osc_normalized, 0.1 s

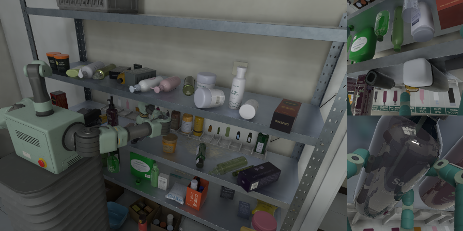R 587 -88 1015, 13 26 -96, 0 97 26, 62, tips 0 -58 146, 24 18 144, -23 19 143. L 326 395 1026, 46 -25 -85, 2 96 -27, 142, tips 0 82 147, 71 -41 147, -71 -41 147. Base. Camera -458 -816 1766, 81 38 -44, 44 -89 5

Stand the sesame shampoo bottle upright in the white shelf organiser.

[0.001, 0.000, 0.006, 0.000, 0.000, 0.000, 0.33, 0.000, 0.000, 0.000, 0.000, 0.000, 0.000, 0.000, 0.000, 0.000, 0.000, 0.000, 0.000, 0.000, 0.000, 0.000, -1.00, 0.000, 0.000, 0.000, 0.000, 0.000, 0.000, 0.000, 0.000, 0.000, 0.000, 0.000, 0.000]
